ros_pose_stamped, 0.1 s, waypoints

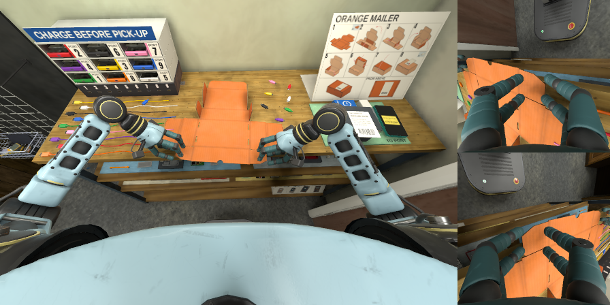R 361 -135 876, -3 55 -84, 11 83 54, 30, tips 18 -23 131, 19 23 131, -19 23 131, -19 -23 131. L 386 180 875, -11 -54 -84, 2 84 -54, 30, tips 19 23 131, 19 -23 131, -19 -23 131, -19 20 130. Base. Camera 117 -1 1353, 48 -1 -88, -2 -100 0
right_pose: {position: {x: 0.3606, y: -0.1353, z: 0.8760}, orientation: {x: -0.049, y: -0.957, z: -0.284, w: 0.030}}
right_gripper: {position: 0.0299}
right_thumb: {thumb_x: 0.0185, thumb_y: -0.0228, thumb_z: 0.1309}
right_index: {index_x: 0.0186, index_y: 0.0233, index_z: 0.1309}
right_middle: {middle_x: -0.0186, middle_y: 0.0229, middle_z: 0.1308}
right_ring: {ring_x: -0.0186, ring_y: -0.0230, ring_z: 0.1308}
left_pose: {position: {x: 0.3863, y: 0.1803, z: 0.8748}, orientation: {x: -0.027, y: -0.958, z: 0.281, w: 0.051}}
left_gripper: {position: 0.0305}
left_thumb: {thumb_x: 0.0189, thumb_y: 0.0233, thumb_z: 0.1310}
left_index: {index_x: 0.0186, index_y: -0.0234, index_z: 0.1310}
left_middle: {middle_x: -0.0186, middle_y: -0.0229, middle_z: 0.1309}
left_ring: {ring_x: -0.0186, ring_y: 0.0200, ring_z: 0.1298}
base: {forward: 0.0000, left: 0.0000, turn_left: 0.000}

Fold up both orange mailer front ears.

right_pose: {position: {x: 0.3604, y: -0.1281, z: 0.8761}, orientation: {x: -0.049, y: -0.957, z: -0.284, w: 0.030}}
right_gripper: {position: 0.0307}
right_thumb: {thumb_x: 0.0185, thumb_y: -0.0226, thumb_z: 0.1309}
right_index: {index_x: 0.0186, index_y: 0.0235, index_z: 0.1310}
right_middle: {middle_x: -0.0186, middle_y: 0.0229, middle_z: 0.1307}
right_ring: {ring_x: -0.0186, ring_y: -0.0229, ring_z: 0.1307}
left_pose: {position: {x: 0.3862, y: 0.1728, z: 0.8729}, orientation: {x: -0.029, y: -0.958, z: 0.280, w: 0.050}}
left_gripper: {position: 0.0312}
left_thumb: {thumb_x: 0.0190, thumb_y: 0.0231, thumb_z: 0.1310}
left_index: {index_x: 0.0186, index_y: -0.0231, index_z: 0.1315}
left_middle: {middle_x: -0.0186, middle_y: -0.0226, middle_z: 0.1305}
left_ring: {ring_x: -0.0186, ring_y: 0.0229, ring_z: 0.1315}
base: {forward: -0.0002, left: 0.0001, turn_left: -0.001}
